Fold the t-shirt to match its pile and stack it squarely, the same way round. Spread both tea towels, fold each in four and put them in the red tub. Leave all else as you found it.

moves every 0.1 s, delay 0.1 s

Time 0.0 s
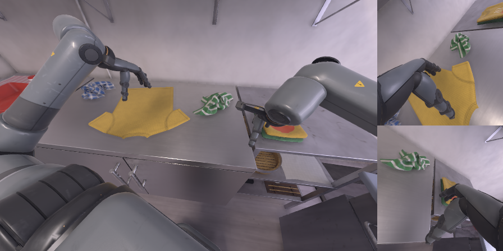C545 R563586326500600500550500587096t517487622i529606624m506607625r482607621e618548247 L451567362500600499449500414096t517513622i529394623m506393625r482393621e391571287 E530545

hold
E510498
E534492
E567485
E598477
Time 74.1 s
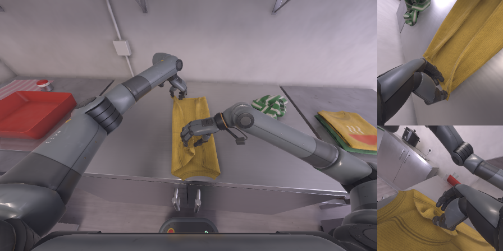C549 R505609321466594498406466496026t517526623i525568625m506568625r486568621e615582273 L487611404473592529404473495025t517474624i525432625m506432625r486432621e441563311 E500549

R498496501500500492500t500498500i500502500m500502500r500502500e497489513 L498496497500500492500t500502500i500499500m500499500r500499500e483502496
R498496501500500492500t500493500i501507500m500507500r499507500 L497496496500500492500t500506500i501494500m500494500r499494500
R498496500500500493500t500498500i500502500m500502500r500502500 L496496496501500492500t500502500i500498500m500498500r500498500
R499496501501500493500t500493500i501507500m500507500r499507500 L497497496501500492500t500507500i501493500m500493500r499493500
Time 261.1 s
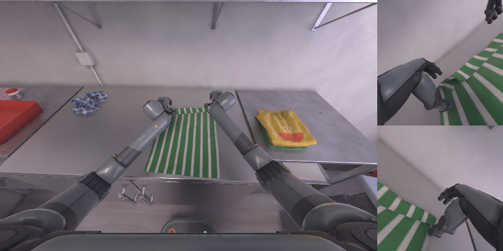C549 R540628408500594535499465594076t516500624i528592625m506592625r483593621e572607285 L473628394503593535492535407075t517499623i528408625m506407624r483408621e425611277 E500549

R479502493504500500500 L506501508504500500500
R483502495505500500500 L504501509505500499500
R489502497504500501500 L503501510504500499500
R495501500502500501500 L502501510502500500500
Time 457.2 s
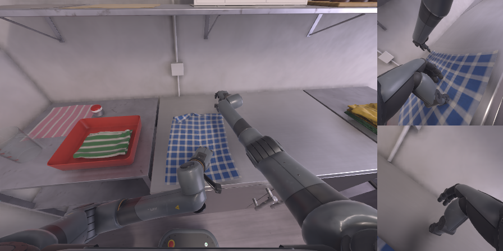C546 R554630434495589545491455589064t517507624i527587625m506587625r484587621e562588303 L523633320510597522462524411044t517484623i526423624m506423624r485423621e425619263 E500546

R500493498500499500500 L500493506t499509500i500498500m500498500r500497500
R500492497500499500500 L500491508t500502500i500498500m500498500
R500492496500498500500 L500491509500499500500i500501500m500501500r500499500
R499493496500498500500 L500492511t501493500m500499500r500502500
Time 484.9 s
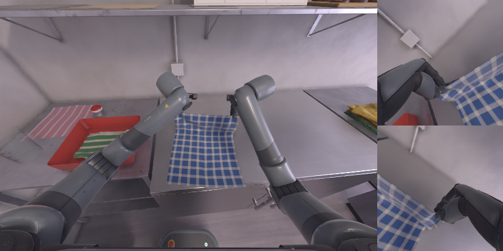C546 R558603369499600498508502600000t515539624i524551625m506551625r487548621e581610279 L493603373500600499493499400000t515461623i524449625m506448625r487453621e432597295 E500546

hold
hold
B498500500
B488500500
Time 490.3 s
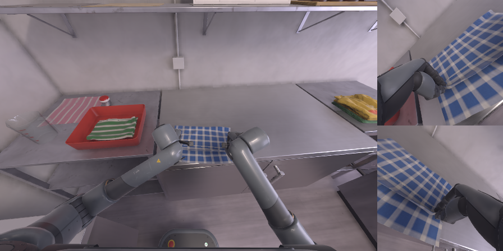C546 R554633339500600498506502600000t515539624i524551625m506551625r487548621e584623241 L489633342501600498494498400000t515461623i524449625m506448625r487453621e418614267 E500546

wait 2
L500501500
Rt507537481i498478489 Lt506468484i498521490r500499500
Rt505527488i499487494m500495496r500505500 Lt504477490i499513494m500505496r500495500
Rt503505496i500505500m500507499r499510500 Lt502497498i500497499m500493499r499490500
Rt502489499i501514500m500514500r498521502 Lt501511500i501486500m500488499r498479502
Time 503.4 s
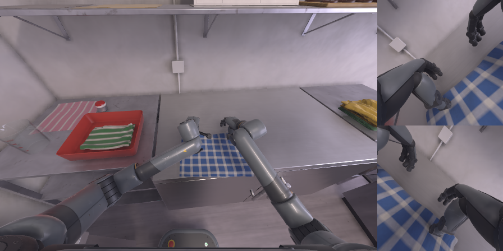C546 R555634369495597524481476595067t517505623i527588625m506589625r484589621e589619253 L513633369504597524485524404067t516495624i527412625m506412624r484411621e435611281 E500546

R501504489t501498500 L499505489t501502500 B511500500
R500504491 L499505491 B509500500
R500504494 L500505494 B507500500
R501504496 L500505496 B504500500
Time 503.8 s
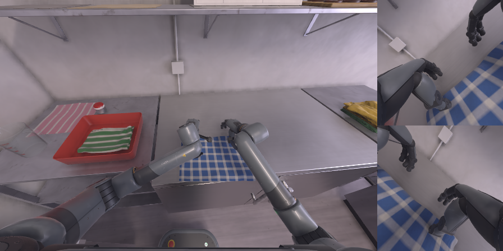C546 R555634365495597524481476595068t517504623i527588625m506589625r484589621e590620249 L513633365504597524485524404067t516495624i527412625m506412624r484411621e434613279 E500546

R501504498 Lt502502500
Rt500499501
hold
hold
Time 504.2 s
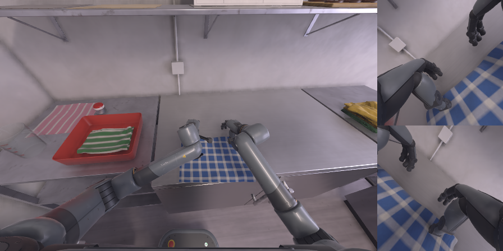C546 R556634364495597524481476595067t517505624i527588625m506589625r484589621e590620248 L513633364504597524485524404067t517495624i527412625m506412624r484411621e434613279 E500546

Rt500498500
hold
L500505500
Rt500498499
hold
Rt500497499
R500501501 L500501501500500500500
hold
R501502501 L500502501t501501500
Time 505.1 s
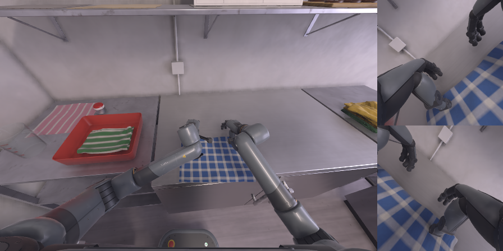C546 R556634363495597524481476595068t517505623i527588625m506589625r484589621e590620248 L513633364504597523485524404067t517496624i527412625m506412624r484411621e434613279 E500546

L500503499
R501503500t500499500 L500504499
R500503501500499500500 L500504500501500500500
R500503502500498500500t500500501 L499504501501501500500t500501500
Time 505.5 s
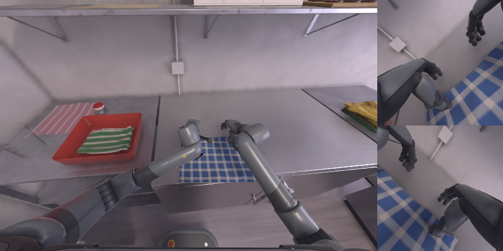C546 R556634364495597524481476595068t517504623i527588625m506589625r484589621e590620248 L513633364504597524485524404067t518496623i527412625m506412624r484411621e434613279 E500546

R498503506500497500500 L497505500500502500500t500500501
R495503510501496500500 L495505500500503500500
R491504514501495500500t500502500 L493505501500503500500t499501500
R488504518500495500500t500503500 L491505501500504500500
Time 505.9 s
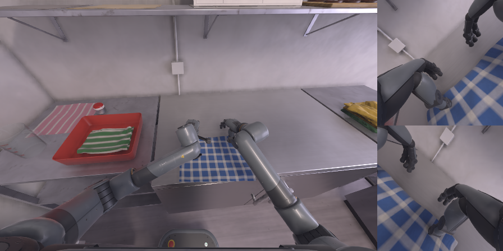C546 R554634366494597524477475594070t517502624i527588625m506589625r484589621e590619251 L512633363505597524482524405066t518494624i527412625m506412624r484411621e432613278 E500546

R484504522500494500500 L490505501500504500500t498502499
R482504524501494500500t501503500 L488504501501504501500
R480504524501494500500 L488504501501504500500t498503499
R479504523500494501500 L488504501500505500500
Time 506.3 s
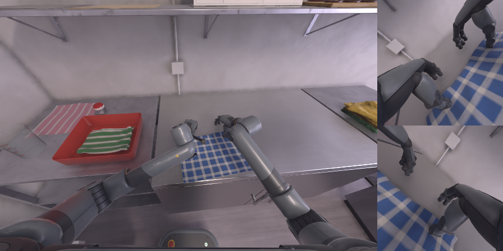C546 R548634374493597523469476592068t516504624i527588625m506589625r484589621e589617260 L508633363506597524477525406065t517494624i527412625m506412624r484411621e427612277 E500546

R479503521500494501500t501502500 L489504500500505500500t499503500
R479503519501493500500 L489504500500506500500t499503500
R478503517501491500500 L489504499500507500500
R477503517501491501500 L490504497500508501500t499503500
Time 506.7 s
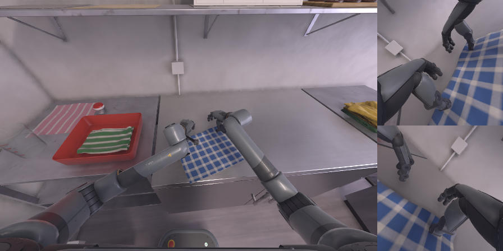C546 R540634382491597522462476589067t517505623i527588625m506589625r484589621e585614270 L505633363508597524471525408066t517494623i527412625m506412624r484411621e422611275 E500546

R475503516501490501500 L491504496500508501500
R474503515501490500500 L491504495500508500500
R473503513500490500500t501500501 L490504494500508500500t499503500
R472503511500490501500 L490504494500508500500
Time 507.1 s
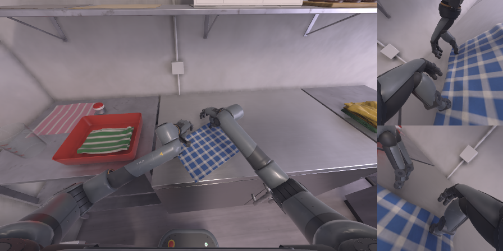C546 R530634388487597521449476583066t517506623i527588625m506589625r484589621e582609279 L501633361510597522460524412067t516495623i527412625m506412624r484411621e415609274 E500546

R472503510501490501500 L491504494500509500500t500504500
R472504508501491500500t501500500 L492504493500509500500
R471504506500491500500 L492504492500508500500
R470504505500491501500 L492504492500508499500
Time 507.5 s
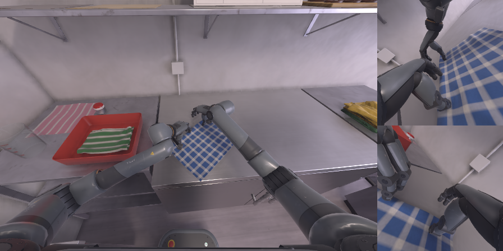C546 R516634393485597519437476573067t516505624i527588625m506589625r484589621e576605287 L497633358513597521448525418067t516495623i527412625m506412624r484411621e408605272 E500546

R470504505501492501500t502501500 L492504491500509499500t501503500
R470504504501492501500 L492504490500508500500
R478504502500494501500 L494504493499506500500
hold
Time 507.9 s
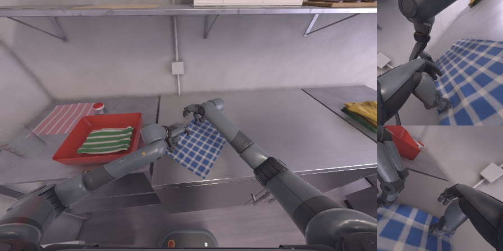C546 R504634395482597517428476565068t517504624i527588625m506589625r484589621e569601293 L495633354515597520439525425067t516495623i527412625m506412624r484411621e402601270 E500546

Rt501501500
hold
R499504501
R491504501500497500500 L498503497500502500500
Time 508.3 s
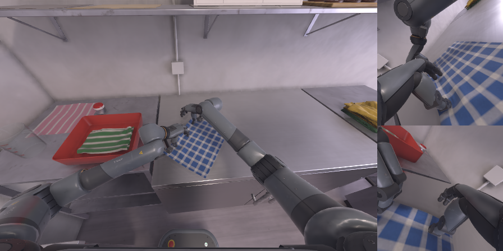C546 R501634395482597516426476563067t518505624i527588625m506589625r484589621e568600294 L494633353516597518437524427067t516495624i527412625m506412624r484411621e400600270 E500546

R479504501500494500500t500501500 L496503493500506500500
R473503500501493501500 L495503490500507499500
R472503498501493501500t500501500 L495503489500506499500
R472503496500494501500 L496504489500506500500
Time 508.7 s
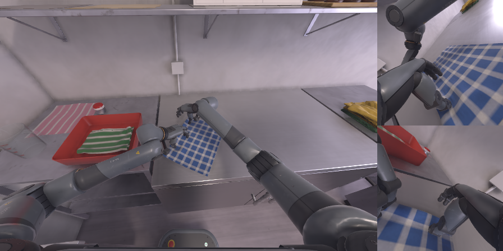C546 R494634395481597515422476558067t517505623i527588625m506589625r484589621e564598296 L493633350517597517432525431067t517496624i527412625m506412624r484411621e398597269 E500546

R472503494500495501500e491492506 L497504488500505500500t501503500
R473503492500495500500e494492506 L497503487500505500500
R475503492500495500500 L497503487500504500500
R475503491500495501500t500500501 L498503488499504499500t501502500
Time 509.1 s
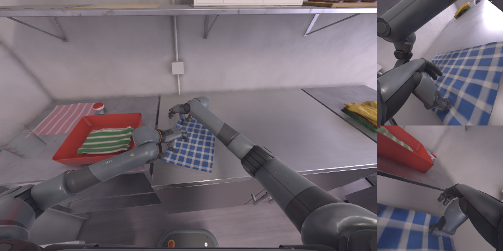C546 R483634392480597513418476551067t517505623i527588625m506589625r484589621e559594299 L492633345518597516427525437067t516496624i527412625m506412624r484411621e394594267 E500546

R477503492501496501500t500499500 L498503490499504499500
R479503493500496501500 L498503492500504500500
R483504495500496501500t501501500 L497503494500503500500
R485504496500496501500 L496503496500503500500t502502500
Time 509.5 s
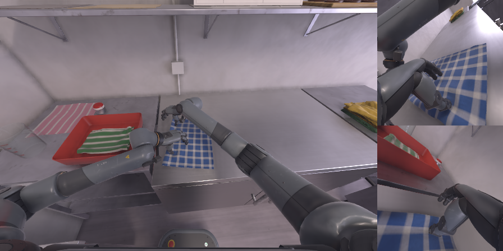C546 R473634389479597512414476546068t516504623i527588625m506589625r484589621e554593300 L491633340519597515423525441067t517496624i527412625m506412624r484411621e391591265 E500546

R488503498 L495503498
R490503499500499500500 L494503499500501499500
R492504500 L493503500t501502500
R493503500 L493503500t500502500
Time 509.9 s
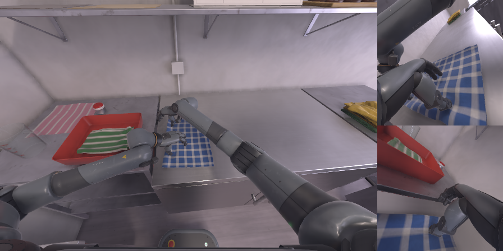C546 R467634387478597511413476543068t517504623i527588625m506589625r484589621e550591301 L490633339520597515421525443067t518495624i527412625m506412624r484411621e389589264 E500546

R493503500t501502500 L493503500
R494503500 L493503500t499502500
R496503501 L493503501
R497503501 L494503501
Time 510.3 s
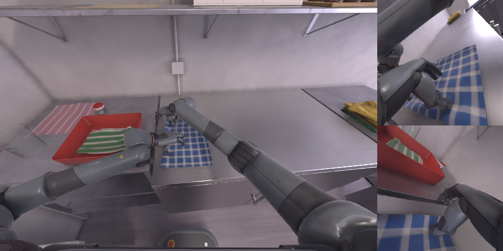C546 R465634387479597511413476543067t517505623i527588625m506589625r484589621e548590301 L487633339520597515421525443066t518495624i527412625m506412624r484411621e388587263 E500546

Lt499503500
hold
Lt499503500
hold
Rt500501501 L499503500
R500501501 L499500500
R500497501 L499497500
